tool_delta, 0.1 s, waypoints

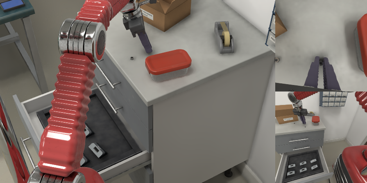R 8 1061 1285, 30 95 3, 9 1 -100, 11. Camera 1506, -2 71 70, 100 3 0

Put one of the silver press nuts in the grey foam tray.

R500500482500500500489
